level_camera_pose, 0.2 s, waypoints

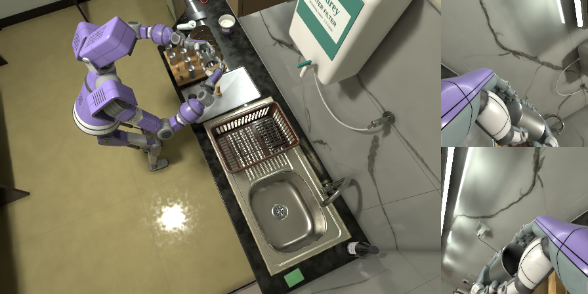R -84 1202 951, -38 0 92, 92 0 38, 68, tips 15 5 124, 24 88 126, 6 88 125, -10 41 62. L -102 1202 995, 39 0 -92, -92 0 -39, 40, tips 15 -17 124, 24 -72 126, 7 -73 125, -10 -42 56. Base. Camera 2293, -2 94 35, 100 2 0
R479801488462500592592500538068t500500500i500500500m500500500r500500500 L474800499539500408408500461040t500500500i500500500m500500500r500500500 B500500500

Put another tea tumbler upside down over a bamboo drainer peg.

R479801488462500592592500538069r500499504 L474800499539500408408500461025t500485498i499507499m500509498r500499499
